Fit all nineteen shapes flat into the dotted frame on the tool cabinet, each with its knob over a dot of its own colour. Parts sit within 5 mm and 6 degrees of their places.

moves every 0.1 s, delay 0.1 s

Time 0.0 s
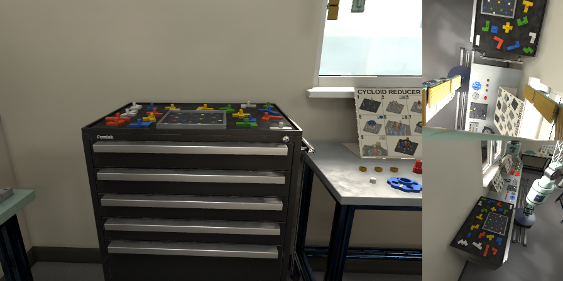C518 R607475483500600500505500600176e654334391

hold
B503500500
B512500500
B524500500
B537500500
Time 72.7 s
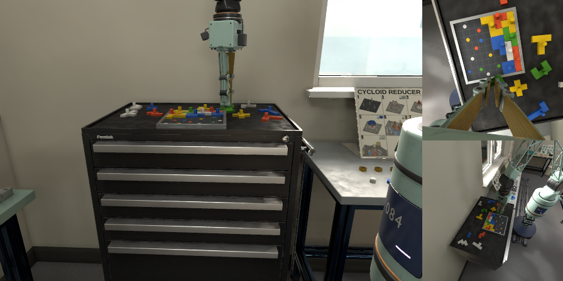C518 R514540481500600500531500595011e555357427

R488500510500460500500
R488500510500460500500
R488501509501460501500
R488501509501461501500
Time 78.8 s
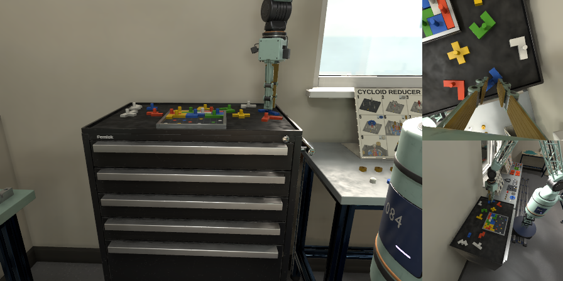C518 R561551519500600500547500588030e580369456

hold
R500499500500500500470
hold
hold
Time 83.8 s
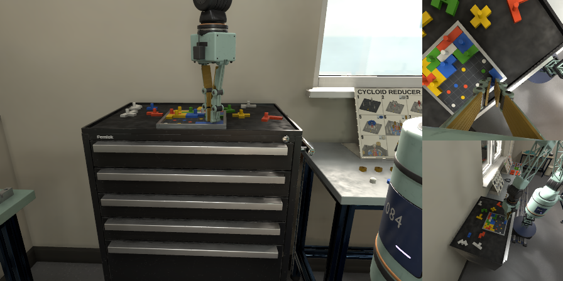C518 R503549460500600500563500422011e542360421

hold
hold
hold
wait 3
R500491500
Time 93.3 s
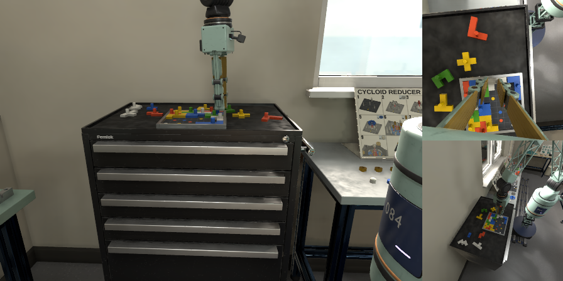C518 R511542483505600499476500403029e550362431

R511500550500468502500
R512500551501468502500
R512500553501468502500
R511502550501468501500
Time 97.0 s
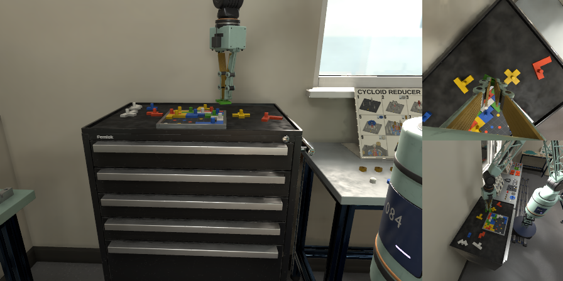C518 R516540511500600501557501418011e557367443

R483501443498512500500
R483501445498512501500
R484501448497512501500
R487502457497510500500
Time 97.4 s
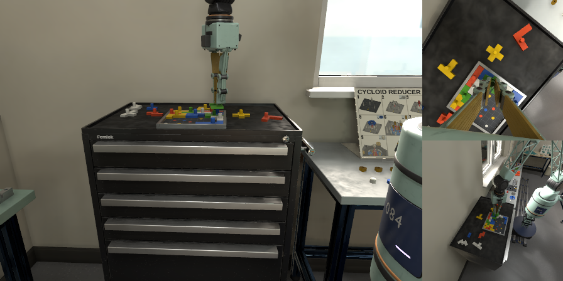C518 R508540488500600502541502409011e551361430

R490504468497507500500
R494505480498504500500
R497503489
R499501496499501501500
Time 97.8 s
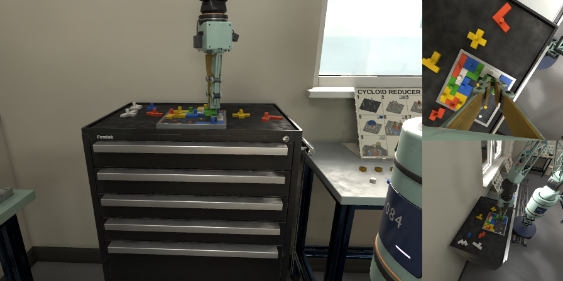C518 R504541473501600501531501405011e547359423

hold
R500500501499500500500
hold
hold
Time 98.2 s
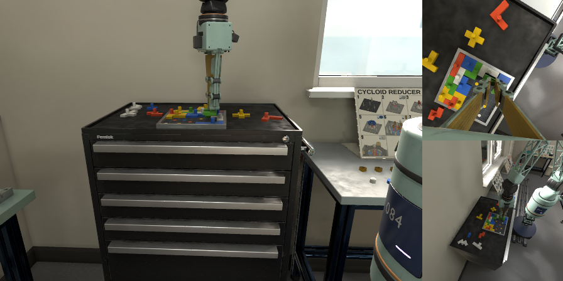C518 R504541472500600500530500405011e547359423

R500506499
R500513499
R499516500
R500514500
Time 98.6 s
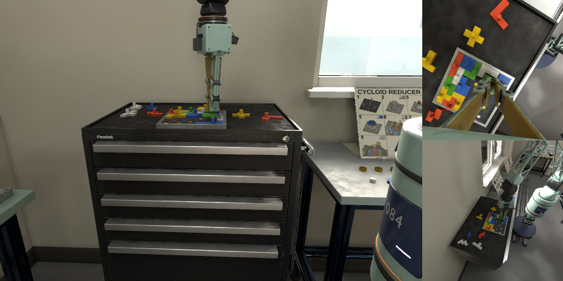C518 R504544472500600500530500405011e546360425

R500509500
R501507500
R501504500
R501503500
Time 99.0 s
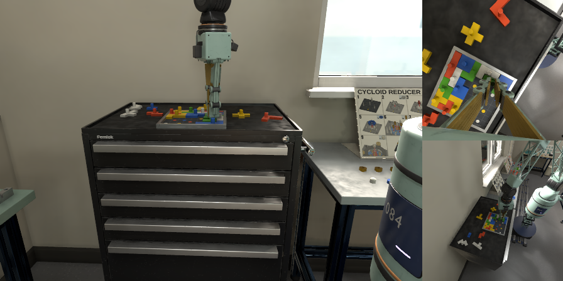C518 R503549472500600500530500405011e544363427

hold
hold
R500500500500500500510
hold
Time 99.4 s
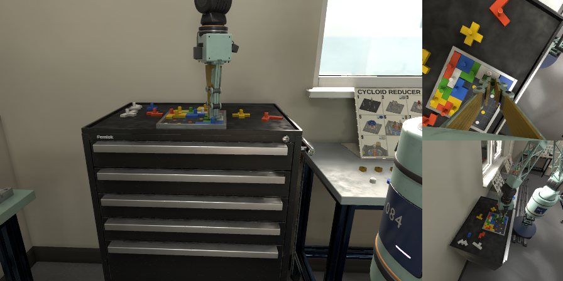C518 R504549472500600500530500405011e544363427

hold
hold
hold
hold
R500491500
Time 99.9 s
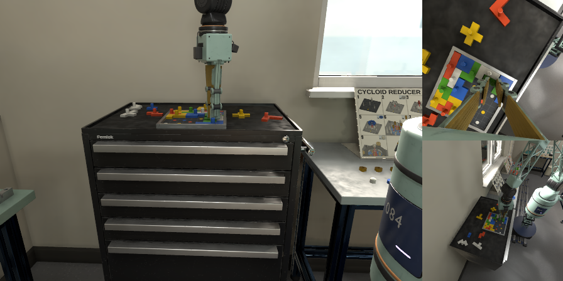C518 R504549472500600500530500405022e544363428

R499483500500499500508
R493482505500495500500
R485489512500490500500
R473495523500480499500
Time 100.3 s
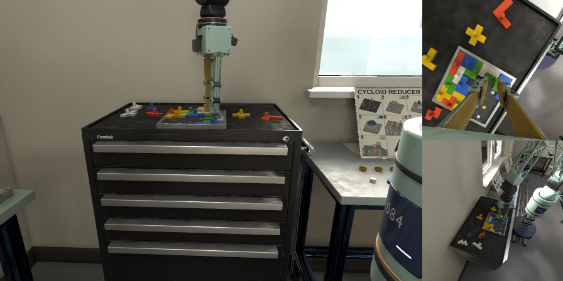C518 R502543473500600500534500406029e546360425

R462496531500472499500
R452498539501465499500
R448500542501461500500
R446501544501460501500
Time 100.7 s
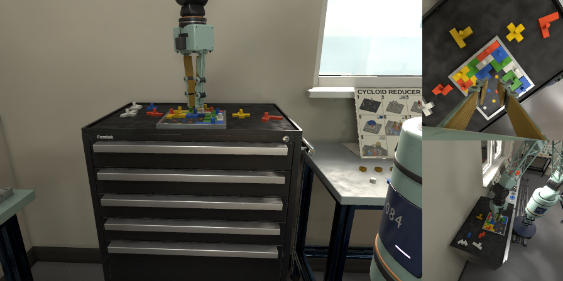C518 R486542487502600500570499429029e539367429

R446502545502460501500
R446501545503460501500
R445501544503459502500
R445501545502459503500
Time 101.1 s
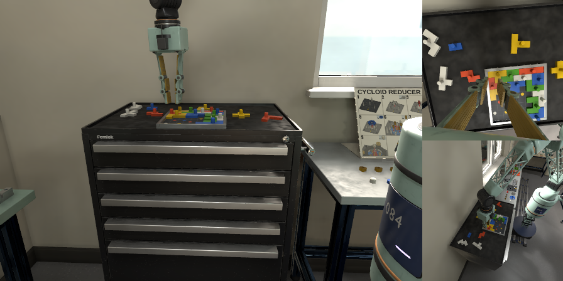C518 R463542505503600501598497479029e527381438

R445502545502460503500
R445502545503460503500
R446502544503460503500
R449503542503463503500
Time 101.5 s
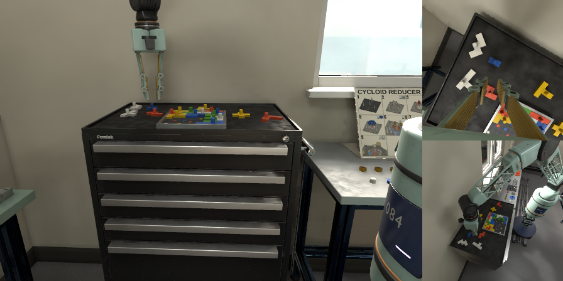C518 R441542523501600501593499537029e516400447

R453505539503466504500
R460507533503471504500
R467509527503476504500
R478508518502484503500
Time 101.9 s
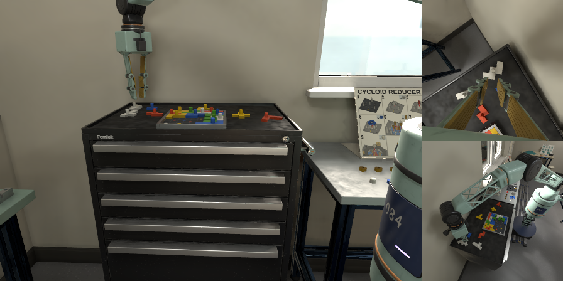C518 R423543538499600501566500575029e506424456

R487506511502491503500
R494504506
hold
R499500501501500501500
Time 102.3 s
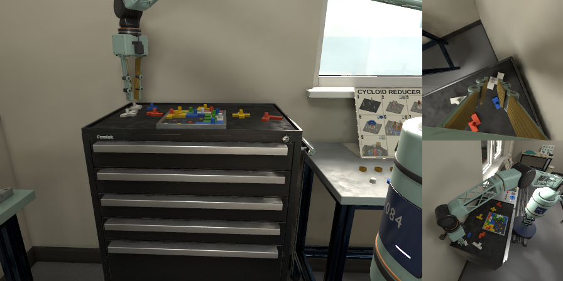C518 R418545542496600502557500582029e503436459

R500500500
hold
R500505500
R500511500
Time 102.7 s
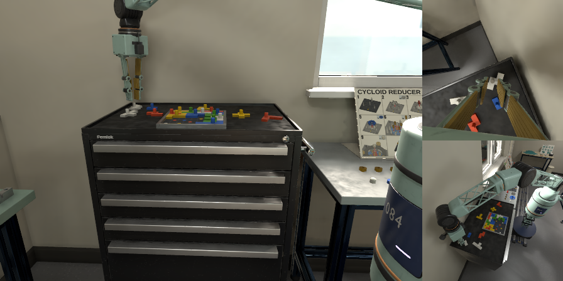C518 R418545542496600503557500582029e504434459

R500516500
R500514500
R499508500
hold
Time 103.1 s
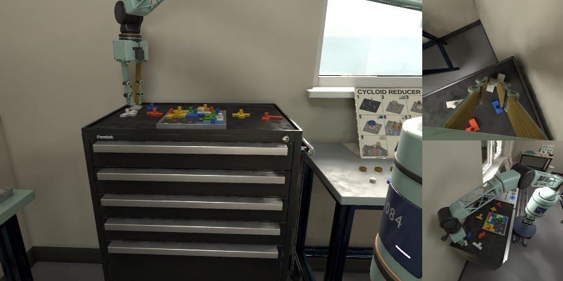C518 R418551542496600503557500582029e503437459

hold
R500500500500500500470
hold
hold
hold
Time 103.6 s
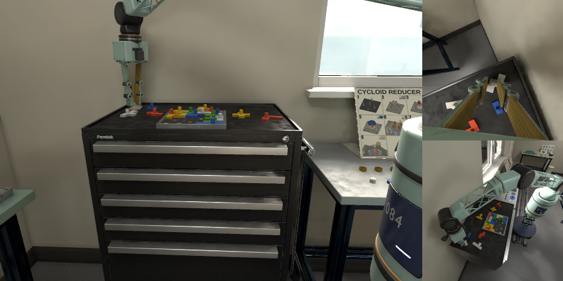C518 R418551542496600503557500582025e503437459

hold
hold
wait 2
R500489500
R501479499500499500500
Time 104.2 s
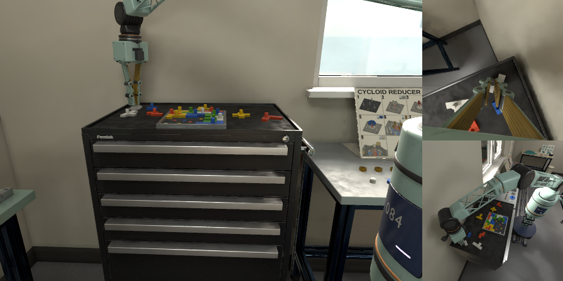C518 R418551542496600503557500582011e503437459

R506472494500495500500
R513476488500490500500
R523483478500481500500
R530490470500474499500
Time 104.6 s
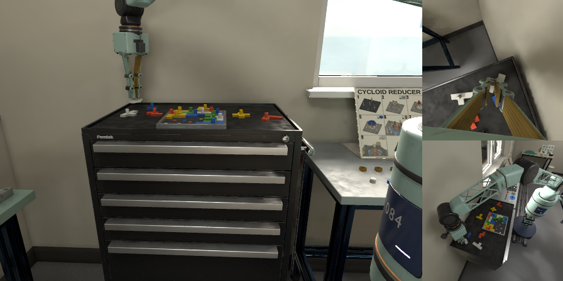C518 R420542540495600503551500586011e506427457

R537496462499468499500
R541498457498464498500
R544498455498462498500
R545498455498461498500
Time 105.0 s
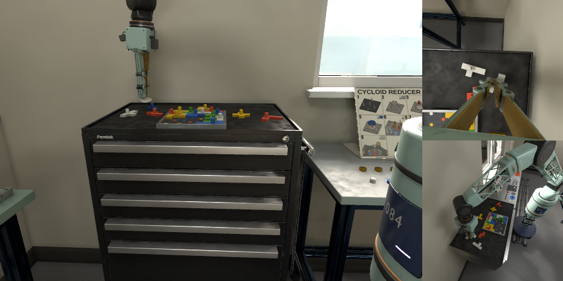C518 R435540525493600502508498600011e515403448

R546499455498460497500
R546500455498460497500
R546500453498460497500
R546499453498459497500
